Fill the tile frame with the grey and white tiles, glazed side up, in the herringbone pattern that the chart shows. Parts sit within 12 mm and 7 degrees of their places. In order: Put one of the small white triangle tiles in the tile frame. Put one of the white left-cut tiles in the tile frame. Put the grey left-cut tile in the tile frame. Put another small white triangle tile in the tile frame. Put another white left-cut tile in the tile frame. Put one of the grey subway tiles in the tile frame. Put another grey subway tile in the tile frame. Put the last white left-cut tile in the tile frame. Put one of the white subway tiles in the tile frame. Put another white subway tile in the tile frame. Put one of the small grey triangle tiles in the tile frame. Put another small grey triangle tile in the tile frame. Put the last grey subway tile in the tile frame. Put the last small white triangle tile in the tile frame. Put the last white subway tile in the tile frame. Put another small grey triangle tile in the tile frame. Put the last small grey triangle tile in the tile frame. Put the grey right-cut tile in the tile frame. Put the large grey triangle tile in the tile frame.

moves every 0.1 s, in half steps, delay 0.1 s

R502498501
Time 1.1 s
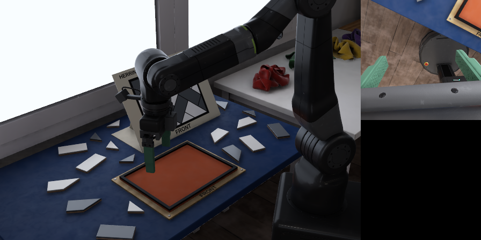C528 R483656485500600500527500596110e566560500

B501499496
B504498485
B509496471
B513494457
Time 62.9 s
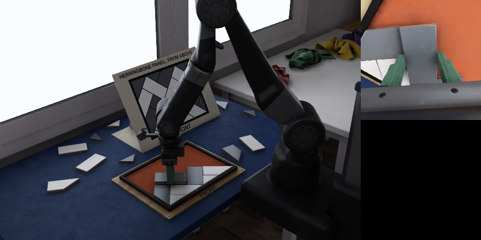C528 R487720554500600500501500600050e520576537

R503506499
R503504499500498500510
R503502499500498500508
R503498499500500500500
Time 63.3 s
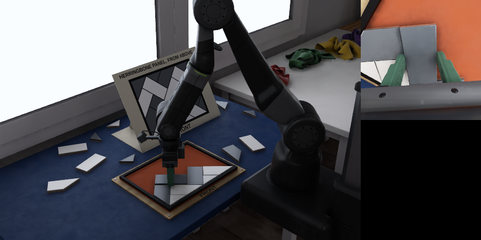C528 R488722553500600500500500600050e518577537

hold
hold
hold
hold
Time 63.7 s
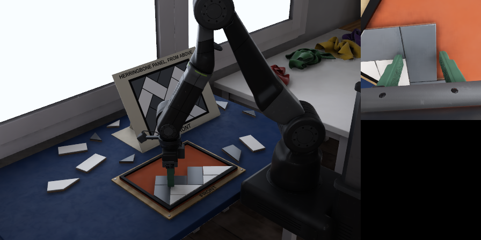C528 R488721553500600500501500600058e518577537

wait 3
R502496501
R497490501500500500506
R480482501
R457478500500498500500
R425480500500494500500
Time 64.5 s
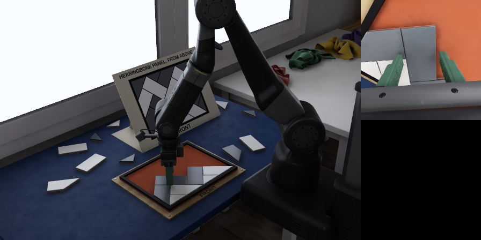C528 R486719553500600500501500600058e519576537

R399486499500494500500
R382494499500494500500
R375498499499492502500
R372500500499492502500
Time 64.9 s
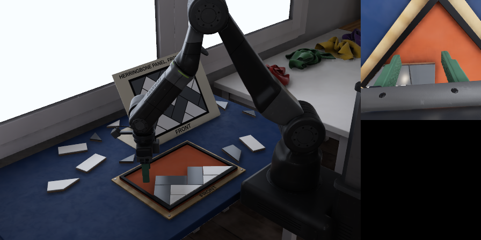C528 R465717553501600500496500600064e513581537

R372498500500492500500
R370500499502492501500
R370502499501492503500
R372504500499492502500
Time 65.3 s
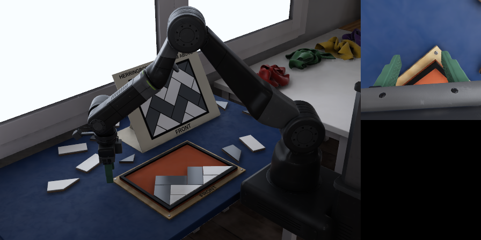C528 R436717553501600500490500599064e500594537

R374506501499492502500
R385508499501494503500
R402506499501494503500
R432504500
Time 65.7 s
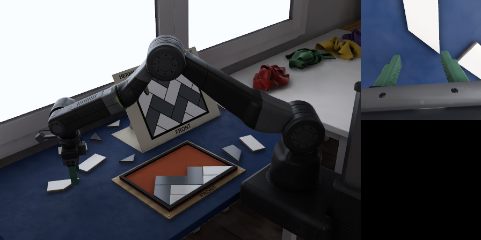C528 R408719553501600500484500599064e486613537

R460502502
R483498500
R496498499499498502500
hold
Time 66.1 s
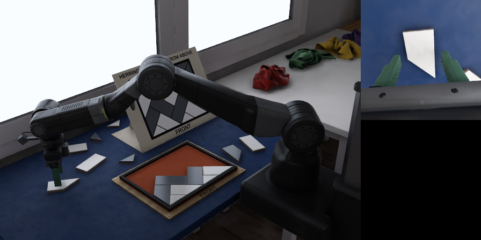C528 R397719553501600500483500598064e481625537

hold
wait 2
R503496499
hold
R503496499
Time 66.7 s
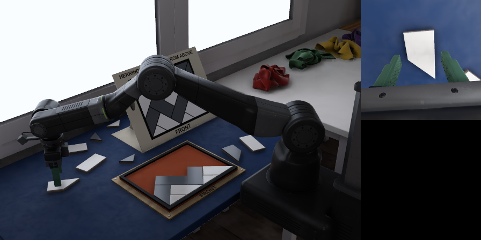C528 R397719553500600500482500598064e481625537

hold
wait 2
R503508499
R503520499
R503526499
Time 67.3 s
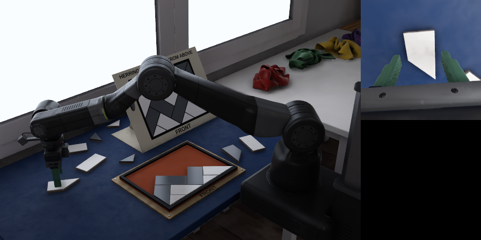C528 R397721553500600500482500598064e481625537

R503522499
R503514499
R503506499502500501481
hold
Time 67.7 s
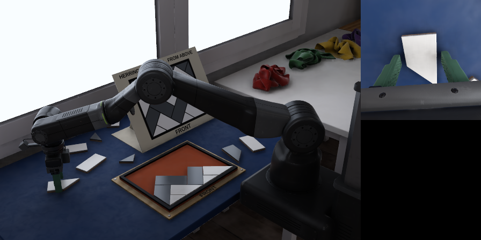C528 R397725553500600500482500598064e480628537

R503498499500500500500
hold
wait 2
R503496499500500500494
R503488499
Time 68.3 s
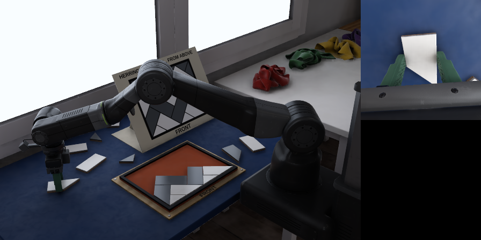C528 R397725553500600500482500598050e480628537

R507478500500504500500
R520462499500514500500
R537452499500524500500
R562454498500542500500
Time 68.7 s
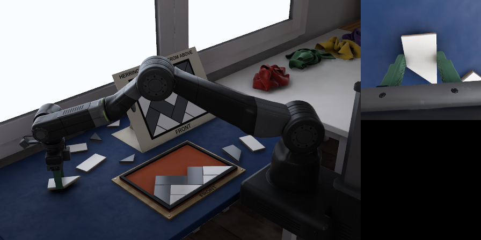C528 R399721553500600500487500599050e482623537

R583470499500558500500
R596484498500566500500
R603494498500570500500
R605496499500572500500
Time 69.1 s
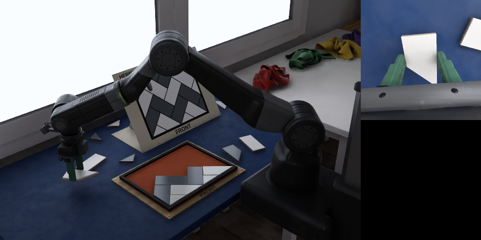C528 R415715552500600500526500596050e491605537

R603496498498574499500
R604498496498574499500
R606502497501574498500
R606506497501574498500
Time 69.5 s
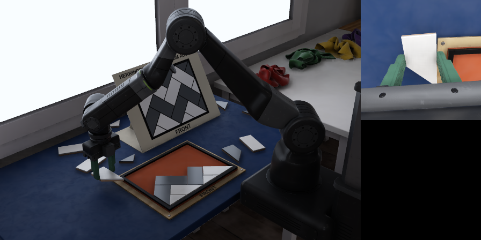C528 R438715552500600500574501568050e502591536

R603510498500572500500
R593512498500566500500
R579510498498556499500
R557506498498540499500
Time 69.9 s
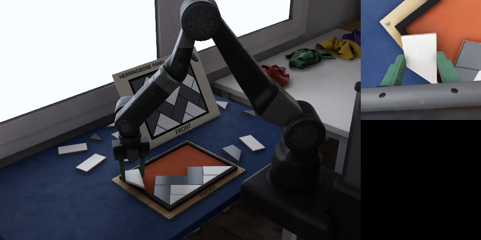C528 R460717551500600500598500520050e511583536

R534504499500524500500
R517500500500512500500
hold
R502498501
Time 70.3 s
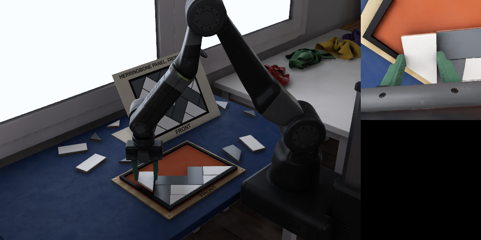C528 R468718551500600500600500498050e514580536

hold
hold
hold
R503502499
R503506499500498500500
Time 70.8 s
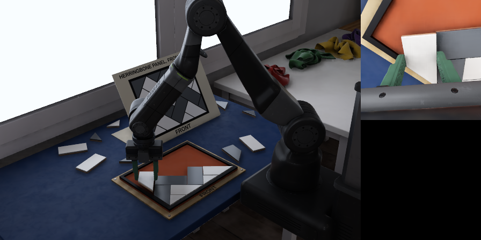C528 R468718551500600500600500498050e513581536

R502508501
R500508500
R501508498
R504506498
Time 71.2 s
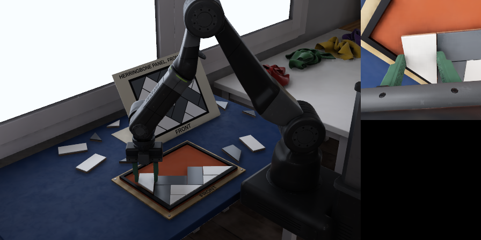C528 R468720551500600500600500499050e512582536

R504502498500500500510
R504500498500500500508
hold
hold
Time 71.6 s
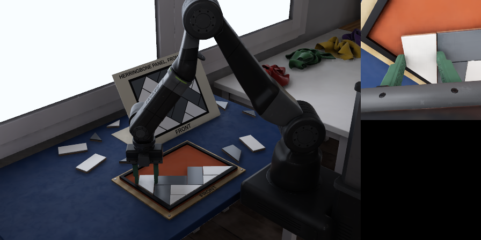C528 R468722550500600500600500499050e511582535

hold
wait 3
R502494501
R498488503502500501506
R484482513502506501500
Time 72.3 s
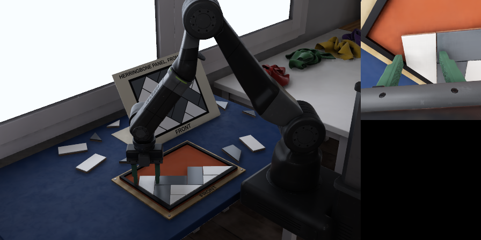C528 R468721550500600500600500499058e511582535

R465478527500512500500
R439480543498518499500
R416486559500526500500
R402494569500530500500
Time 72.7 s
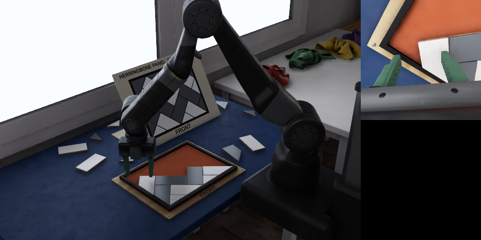C528 R460717556500600500600500491064e511583539

R397500573500532500500
R393504575502534501500
R396508574502532501500
R406508567501530503500
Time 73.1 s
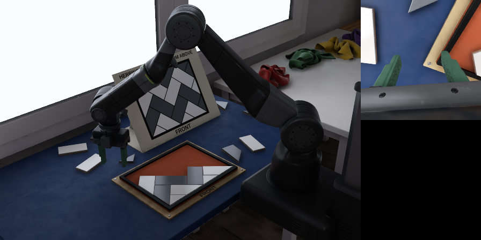C528 R437717572501600500594499467064e500595548

R420506557501526503500
R444504539501518503500
R467502524502510501500
R486500510
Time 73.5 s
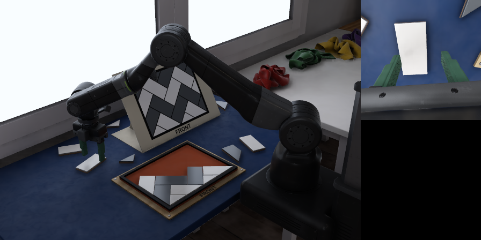C528 R419719584500600500586499450064e491609554

R498498503
R502498501499500502500
hold
hold
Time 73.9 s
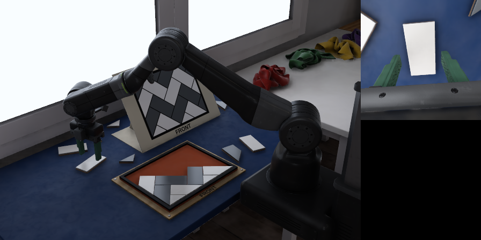C528 R417719586500600500585500448064e489611555

R504510498
R504520498
R504526498
R503524499
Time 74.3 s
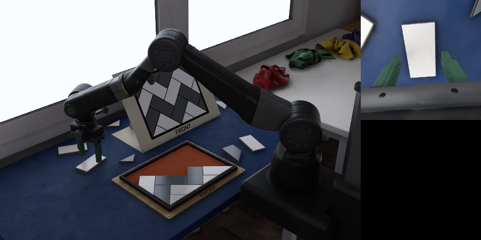C528 R417722586500600500585500448064e489612555

R503514499
R502504501500502500481
R503500499
hold
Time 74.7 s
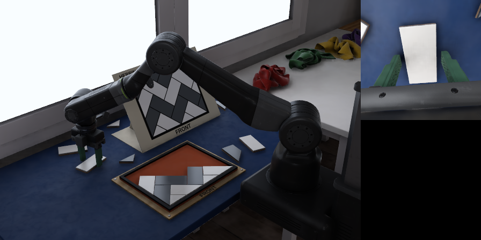C528 R417726586500600500585500447064e488614555

hold
hold
hold
hold
R504488501500500500494
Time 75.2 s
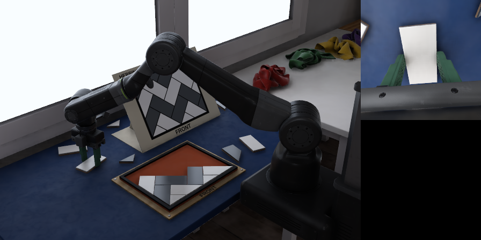C528 R417726586500600500585499447050e488614555

R507476500500498500500
R521460497502496501500
R541452494502492501500
R567456490500486500500
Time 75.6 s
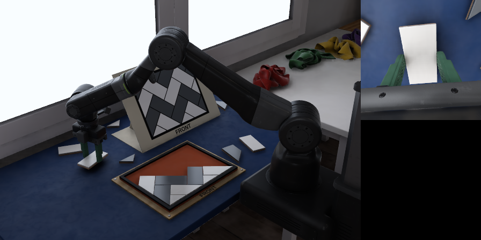C528 R420720585500600500586500449050e490610555

R589470486498482499500
R603484483498480499500
R611494483500478500500
R613498483500478500500
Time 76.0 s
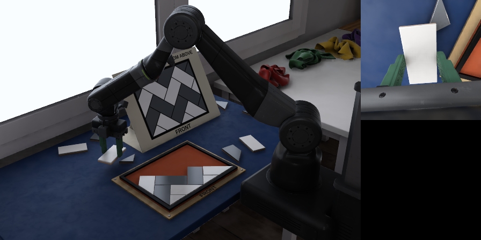C528 R440715582500600500592500462050e500595553

R614498481500478500500
R614498481501478498500
R613500483499478497500
R612506482498478499500
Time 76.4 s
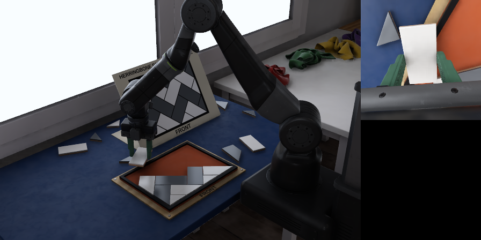C528 R465715578500600500598500478050e512583551

R611510483500478500500
R603510483500480500500
R588510485500484500500
R562508491501488498500
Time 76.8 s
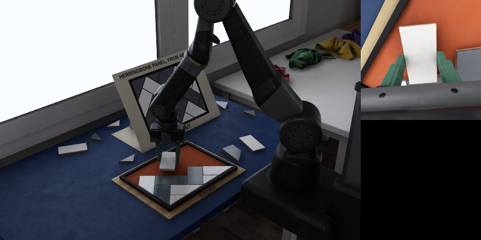C528 R487717574499600500600501494050e520576550

R538504494501492498500
R517502497
R506500499
hold
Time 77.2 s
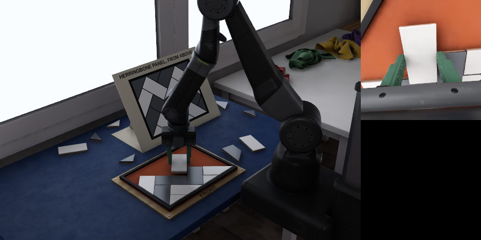C528 R494719573500600500600500499050e522575550

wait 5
R502502501
R503506499
R501508498
R501508498
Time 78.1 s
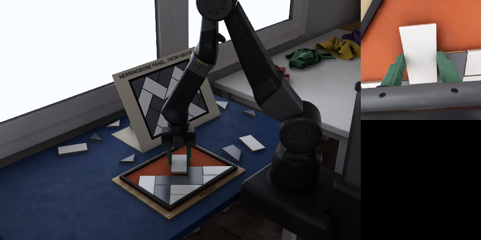C528 R494720573500600500600500499050e522575550

R500506500
R501504498
R503502499500500500510
R503500499500500500508
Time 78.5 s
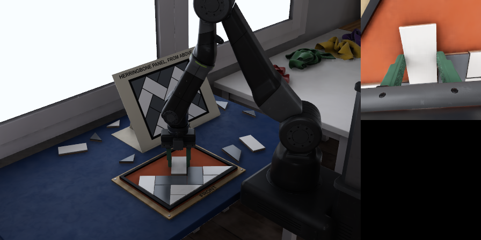C528 R494721573500600500600500499050e520577550

hold
hold
hold
R503500499
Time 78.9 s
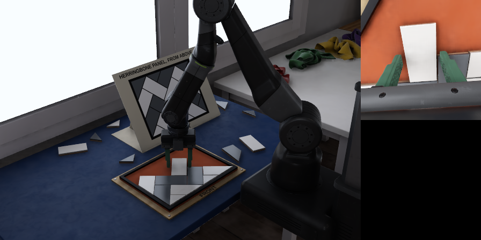C528 R494721573500600500600500499058e520577550

hold
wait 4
R500494500
R496488502499498502506
R483482508499488502500
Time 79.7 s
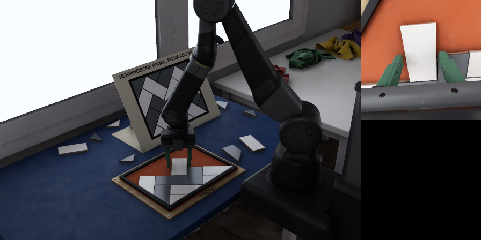C528 R494721573500600500600500499058e520577550

R463478516500478500500
R435480528500462500500
R412486537500448500500
R396494543500440500500
